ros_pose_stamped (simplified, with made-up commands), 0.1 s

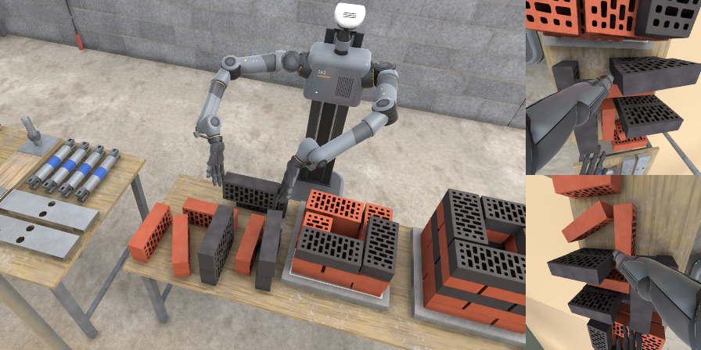R 669 -381 336, 70 71 -12, 5 -21 -98, 28, tips 58 103 74, 33 141 99, 6 153 101, -23 154 82. L 689 -165 326, 63 -75 -20, 11 -17 98, 28, tips 58 -103 74, 33 -143 97, 6 -153 101, -23 -155 80. Base. Camera 1698 -11 1455, -68 -13 -72, -24 97 5
right_pose: {position: {x: 0.6693, y: -0.3814, z: 0.3361}, orientation: {x: -0.714, y: 0.221, z: -0.307, w: 0.590}}
right_gripper: {position: 0.0275}
right_thumb: {thumb_x: 0.0581, thumb_y: 0.1030, thumb_z: 0.0736}
right_index: {index_x: 0.0331, index_y: 0.1411, index_z: 0.0989}
right_middle: {middle_x: 0.0056, middle_y: 0.1529, middle_z: 0.1014}
right_ring: {ring_x: -0.0231, ring_y: 0.1544, ring_z: 0.0816}
left_pose: {position: {x: 0.6891, y: -0.1649, z: 0.3265}, orientation: {x: 0.732, y: 0.256, z: 0.220, w: 0.592}}
left_gripper: {position: 0.0281}
left_thumb: {thumb_x: 0.0580, thumb_y: -0.1030, thumb_z: 0.0739}
left_index: {index_x: 0.0333, index_y: -0.1425, index_z: 0.0966}
left_middle: {middle_x: 0.0056, middle_y: -0.1526, middle_z: 0.1015}
left_ring: {ring_x: -0.0232, ring_y: -0.1552, ring_z: 0.0801}
base: {forward: 0.0000, left: 0.0000, turn_left: 0.000}

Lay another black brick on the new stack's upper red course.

right_pose: {position: {x: 0.6711, y: -0.3454, z: 0.3911}, orientation: {x: -0.671, y: 0.258, z: -0.297, w: 0.629}}
right_gripper: {position: 0.0277}
right_thumb: {thumb_x: 0.0582, thumb_y: 0.1029, thumb_z: 0.0736}
right_index: {index_x: 0.0332, index_y: 0.1435, index_z: 0.0953}
right_middle: {middle_x: 0.0056, middle_y: 0.1533, middle_z: 0.1006}
right_ring: {ring_x: -0.0193, ring_y: 0.1206, ring_z: 0.1155}
left_pose: {position: {x: 0.6873, y: -0.1724, z: 0.3855}, orientation: {x: 0.683, y: 0.301, z: 0.215, w: 0.630}}
left_gripper: {position: 0.0285}
left_thumb: {thumb_x: 0.0580, thumb_y: -0.1029, thumb_z: 0.0740}
left_index: {index_x: 0.0332, index_y: -0.1420, index_z: 0.0968}
left_ring: {ring_x: -0.0194, ring_y: -0.1201, ring_z: 0.1156}
